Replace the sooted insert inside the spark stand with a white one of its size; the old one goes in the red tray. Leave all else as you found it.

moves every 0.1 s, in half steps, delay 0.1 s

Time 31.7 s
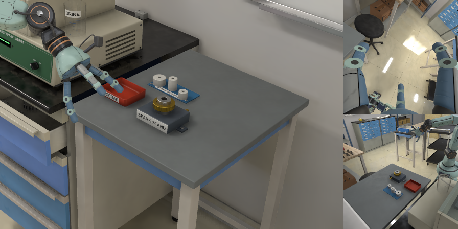C532 R465688561562562452441495419142t500418647i571541647m429541647e340648588

hold
B503498500
B512494500
B524489500
B535483500
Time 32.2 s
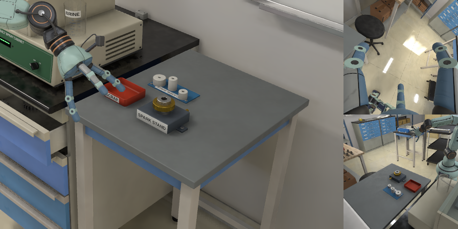C532 R468688562562562452442495419142t500418647i571541647m429541647e342648589

B544478500
B551475500
B555473499
B556473499
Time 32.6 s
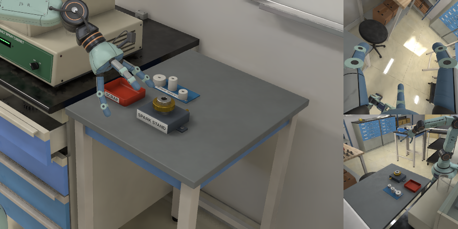C532 R489688571562562452442495419142t500418647i571541647m429541647e361648597

B554473500
B550475500
B545478500
B536483500
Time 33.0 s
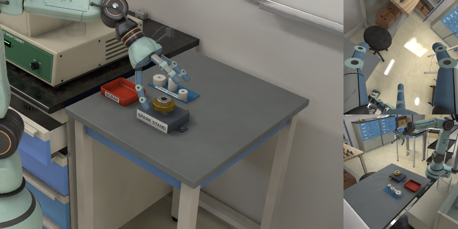C532 R510688581562562452441495419142t500418647i571541647m429541647e385648608

B525488500
B514493500
hold
hold
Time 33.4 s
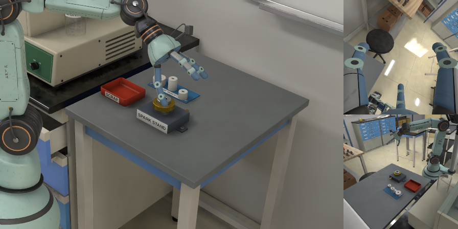C532 R523688586561562451441495419142t500418647i571541647m429541647e397648613

hold
hold
hold
hold
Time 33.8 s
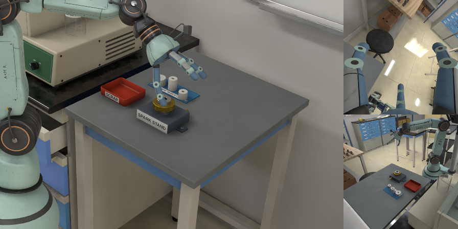C532 R522688586562562452441495419142t500418647i571541647m429541647e397648613

hold
R501504514506502503500t500504500i496498500m504498500
R504510531513506507500t500512500i490494500m510494500
R505516552522508512500i490494500m510494500
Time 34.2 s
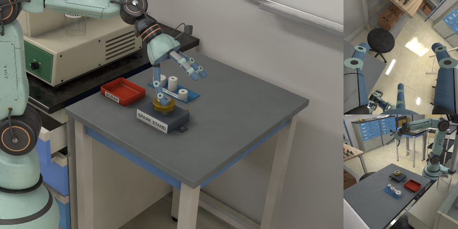C532 R523689588560565453440497420142t500421647i568539647m432539647e398648613

R504522568528506513500t500509499i491495499m509495499
R495528582530502512500t500506500i491495500m509495500
R485530589531498510500t500506500i490495500m510495500
R481530590529492507500t500506500i490494500m510494500
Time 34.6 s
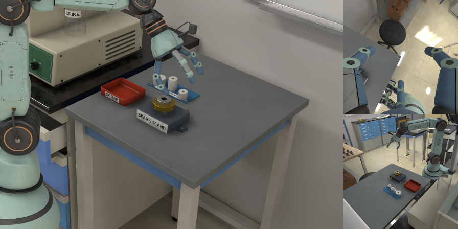C532 R522694604552578465438507422113t500434647i555532647m445532647e404647612

R477534591528488505500t500507500i496498500m504498500
R473536589532492504500t500507500i496498500m504498500
R472538586538496505500i500499500m500499500
R474542585543502508500t500505500i487492499m513492499
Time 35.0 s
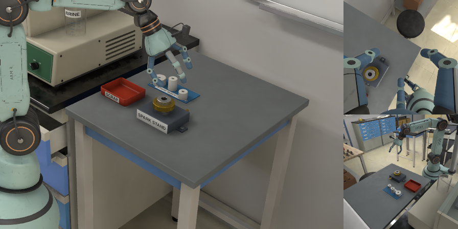C532 R517702625551585487441523422097t500442647i548528647m452528647e402647610

R475544581547506511500t500501500i499499500m501499500
R482544576542508516500t500501500i497499500m503499500
R487540567531506518500t500502500i504503500m496503500
R493534548521504516500t500502500i503502500m497502500
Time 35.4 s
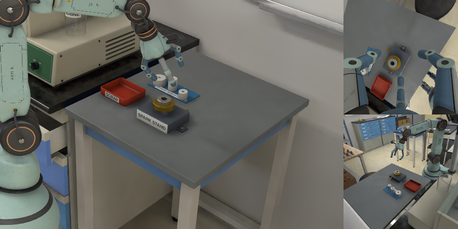C532 R512712643542590511435539435088t500445647i544525647m456525647e402647610

R494522529514504511500
R495510515509502506500
R499504506
hold
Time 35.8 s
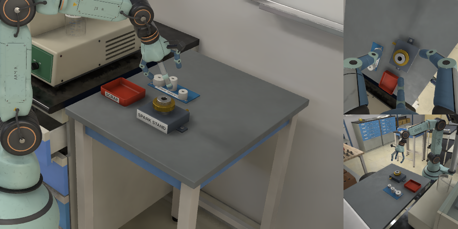C532 R511716649536591519431540440091t500446647i546527647m454527647e406647611

hold
hold
R500510508496502509500
R503520519491502517500
R504538533487502524500
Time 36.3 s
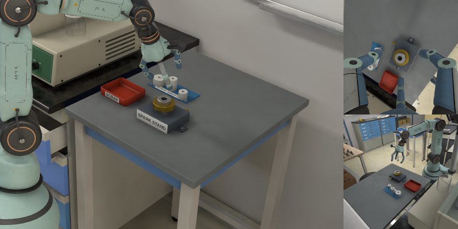C532 R511717649534592518429538440091t500446647i546527647m454527647e408647611

R504554542487504528500
R505564540486504530500
R504566531486504530500
R503552519487502524500
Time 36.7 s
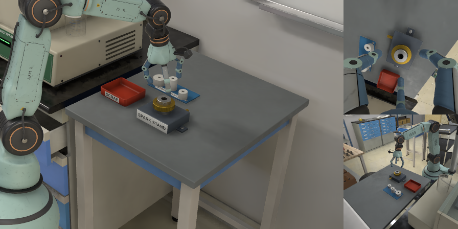C532 R511728657515599508422516439091t500446647i546527647m454527647e424650618

R501532506490502519500
R500516502496502511500
R500506500
R500500500500500500500
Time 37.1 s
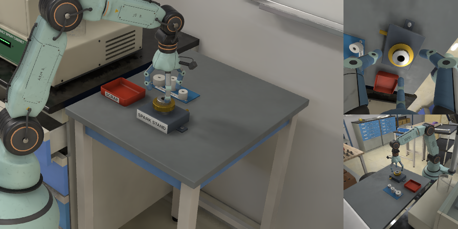C532 R511736659500600500420500440091t500446647i546527647m454527647e435655623

hold
R500500500
hold
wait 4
R500510500
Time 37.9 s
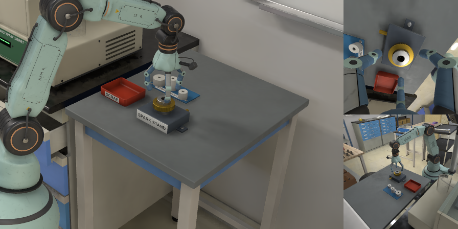C532 R511736659500600500420500440091t500446647i546527647m454527647e435655623

R500522500
R500532502
R498538502
R500534500
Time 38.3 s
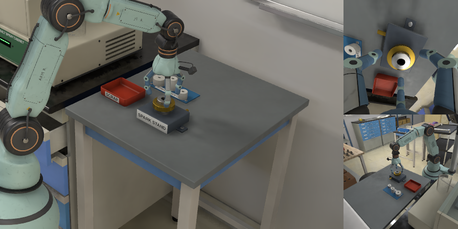C532 R511741660500600500420500440091t500446647i546527647m454527647e435655623

R500526500
R500518500
R500512500
R500508500
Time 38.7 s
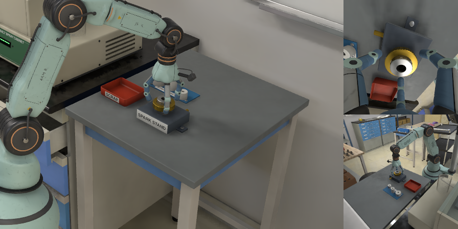C532 R511746660500600500420500440091t500446647i546527647m454527647e437656624

hold
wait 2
Rt500505500i496497500m504497500
hold
Rt500505500i496498500m504498500
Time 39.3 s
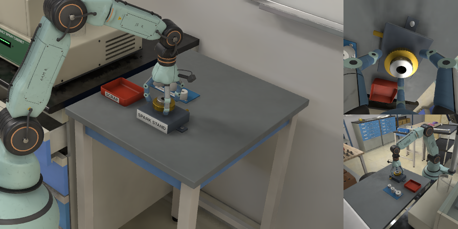C532 R511747660500600500420500440090t500447647i546526647m454526647e437656624

Rt500505500i496498500m504498500
Rt500505500i496498500m504498500
Rt500505500i496498500m504498500
Rt500505500i496497500m504498500
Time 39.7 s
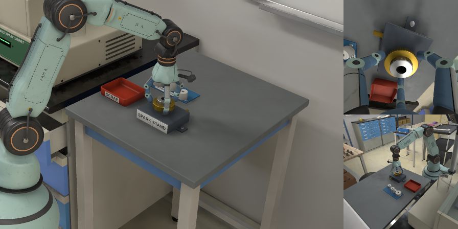C532 R511747660500600500420500440079t500453647i541524647m459524647e437656624

Rt500505500i496497500m504497500
Rt500502500i499500500m504497500
Rt500506499i492496499m507496499
Rt500520494i475486492m524486492
Rt500532488i461477482m538478482
R500500500500492500500t500536485i457475476m542476476
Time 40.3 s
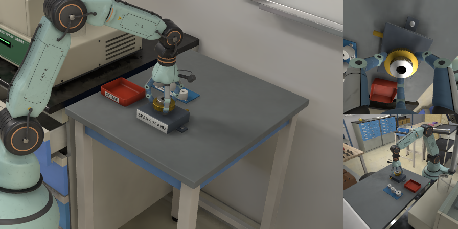C532 R511747660500600500420500440067t500460646i537521647m464521646e437656624

R500498500500480500500i458475477m542476477
R498498500500466500500t500534486m543477477
R498498500500452500500i460474478m544479477
R498498500500438500500
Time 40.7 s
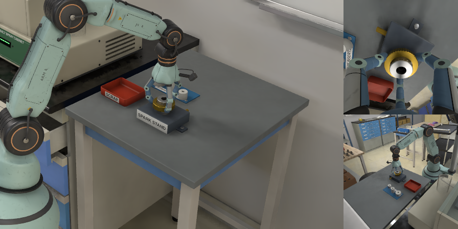C532 R511747660500600500429500429066t500460646i535522646m463519646e437656624

R498498500500424500500
R498498500500408500500
R500498498500398500500
R500496498500394498500
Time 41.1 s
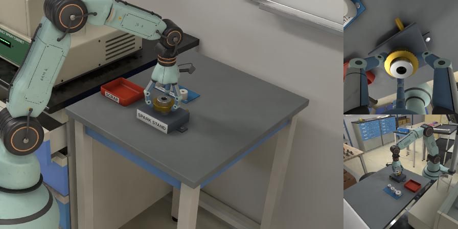C532 R511747660500600500488500401066t500461646i536521646m464520646e437656624

R500496498500392498500
R500496498500390500500
R502496498500390500500
R502496498500392500500
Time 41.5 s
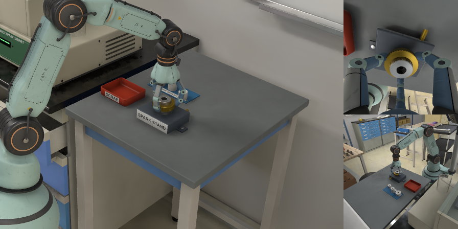C532 R511747660500600500565500424066t500460646i536521646m464520646e437656624

R502496498500390500500
R502496498502392500500
R502496500502390500500
R504496501500392498500
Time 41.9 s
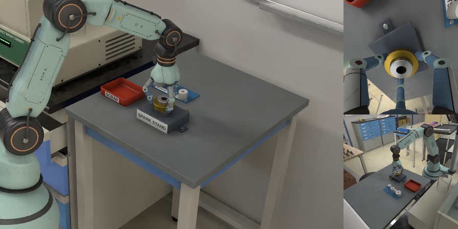C532 R511747659500600500599500486066t500460646i537521646m464520646e437656624

R504496501500392498500
R504496501500390500500
R504496503502390500500
R502496502502390500500
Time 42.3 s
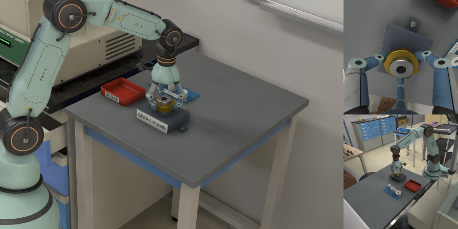C532 R511747659500600500578500563066t500460646i537520646m464520646e437656624

R502496502500394500500
R502496502500390500500
R502496502502390500500
R502496502502390500500
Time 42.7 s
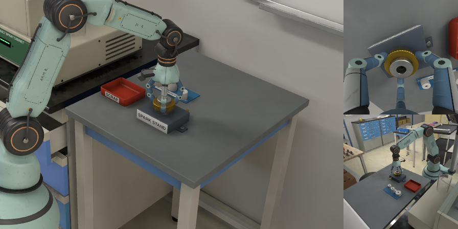C532 R511747659500600500496500600066t500460646i537520646m464520646e437656624

R500496502500390500500
R500496502500390500500
R500496502500392500500
R500496502500390500500
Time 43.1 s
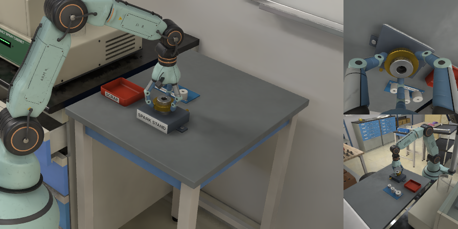C532 R511747659500600500430500572066t500460646i537520646m464521646e437656624

R498496502500392500500
R498496502500402500500
R498496500500422500500
R498496500500450500500
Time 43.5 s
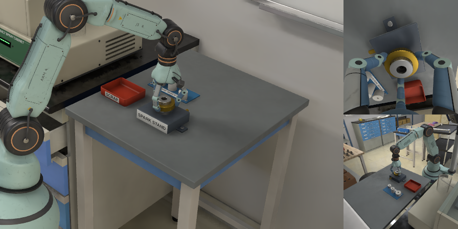C532 R511747660500600500400500493066t500461646i537520646m464521646e437656624

R498496500500478500500
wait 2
Rt500526491i466481486m534483486
Rt500509498i488493497m512494497
Rt500499500i501500500m499500500
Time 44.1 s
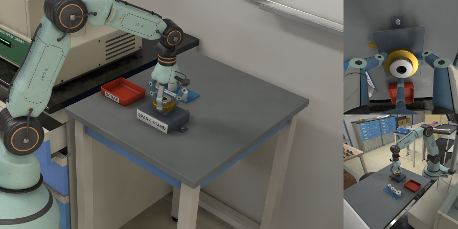C532 R511747660500600500403500477067t500460646i537521646m464521646e437656624

R500498500500506500500t500497500i502501500m497501500
R500498500500528500500t500496500i503502500m496502500
R500498498500554500500t500492500i505504500m494504500
R500500500500580500500i505505500m495503500
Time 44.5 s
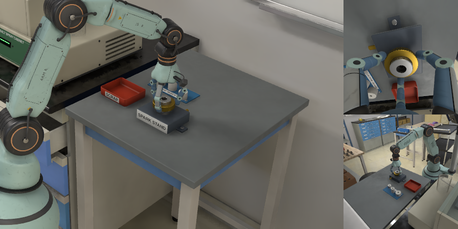C532 R511747660500600500400500492075t500456646i541522646m461522646e437656624

R500500500500600500500t500496500i502502500m497502500
R500500500500606500500
R500500500500608500500i499499500
R500500500500610500500
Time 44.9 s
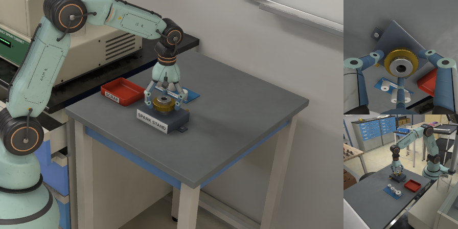C532 R511747660500600500421500562084t500450646i544525646m457525646e437656624

R500500500500608500500
R498500500500610500500
R498500500500610500500
R500500500500610500500
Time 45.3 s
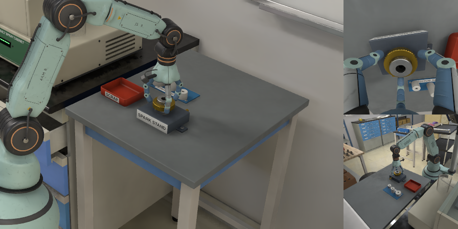C532 R511747659500600500493500600084t500450646i543525646m457525646e437656624

R500500500502608500500
R500500500502608500500
R500500498500608502500
R502500500500610502500
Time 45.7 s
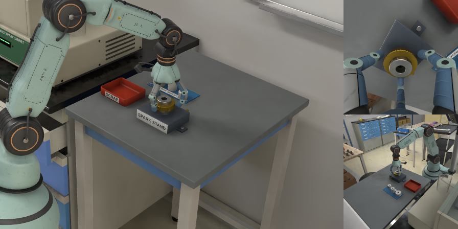C532 R511747659500600500568499573084t500450646i543525646m457525646e437656624

R500500500500610500500
R500500500500608500500
R500500500500608500500
R500500500500608500500
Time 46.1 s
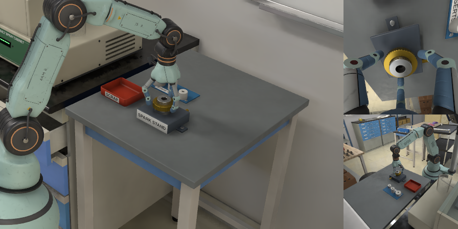C532 R511747659500600500600500498084t500450646i543525646m457525646e437656624

R500500500500608500500
R500500500500610500500
R500500500500610500500
R500500500500610500500
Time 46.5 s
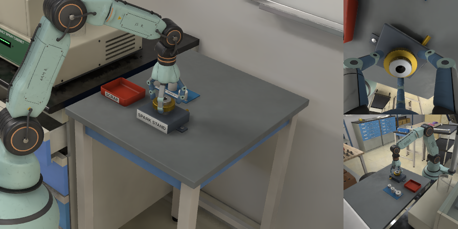C532 R511747659500600500574500433084t500450646i543525646m457525646e437656624

R500500500500608500500
R500500500500608500500
R500500500500608500500
R500500500500610500500
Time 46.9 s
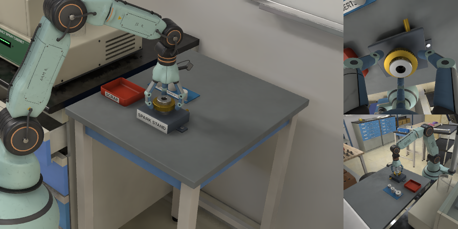C532 R511747659500600500490500401084t500450646i543525646m457525646e437656624

R500500500500606500500
R500500500500588500500
R500500500500566500500
R500500500500534500500
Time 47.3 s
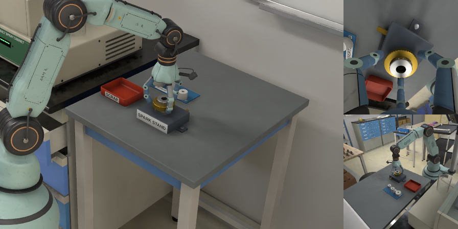C532 R511747659500600500427500432084t500450646i543525646m457525646e437656624

R500500500500510500500
hold
hold
Rt500505500i495498500m504497500
hold
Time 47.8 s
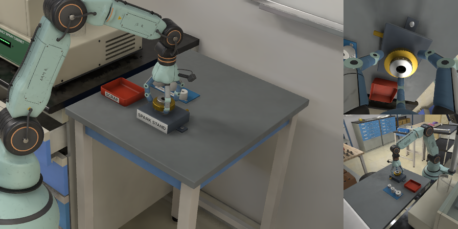C532 R511747659500600500420500440084t500450646i543525646m457525646e437656624

Rt500505500i496498500m504497500
Rt500505500i496497500m504498500
Rt500505500i496497500m504498500
Rt500505500i496497500m500501500
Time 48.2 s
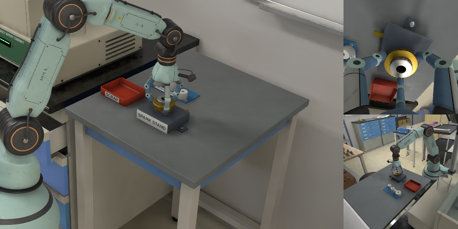C532 R511747659500600500420500439072t500457646i538522647m461522646e437656624

Rt500503500i495498500m505498500
Rt500509498i487493497m514492497
Rt500515496i480488494m522487494
Rt500517496i478487493m522487493
R500500500500486500500t500516496
R500498500500460500500
R500498500500432500500i479488494m522489494
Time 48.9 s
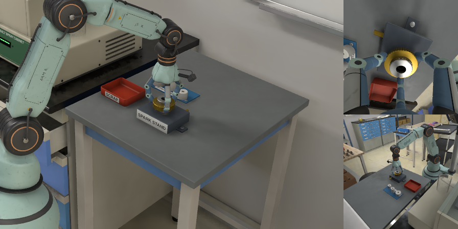C532 R511747659500600500421500438068t500459646i536521646m463521646e437656624

R500498500500408500500
R500498500500396500500
R500498500500392500500
R500498500500390500500
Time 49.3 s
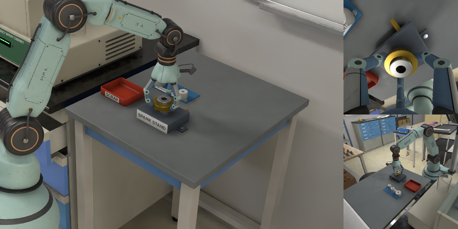C532 R511747660500600500467500406068t500459646i536521646m463521646e437656624

R500498500500388500500
R500498500500390500500
R500498500500392500500
R500498500500392500500
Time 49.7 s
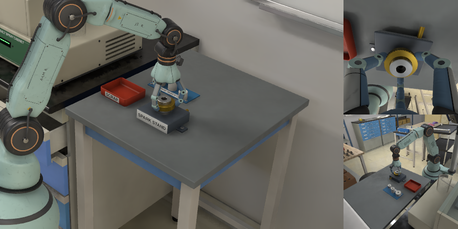C532 R511747660500600500556500417068t500459646i536521646m463521646e437656624

R500498500500390500500
R500498500500392500500
R500498500500390500500
R502498500502390500500
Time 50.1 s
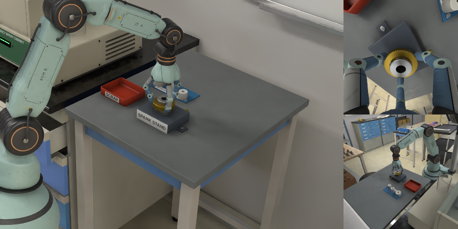C532 R511747659500600500599500485068t500459646i536521646m463521646e437656624

R502498500502390500500
R500498500500390498500
R500498500500390498500
R500498500500390500500
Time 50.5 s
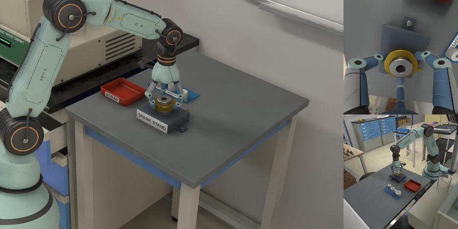C532 R511747659500600500584500555068t500459646i536520646m463520646e437656624

R502498502500390500500
R500498502500392500500
R500498502500390500500
R500498500500390500500
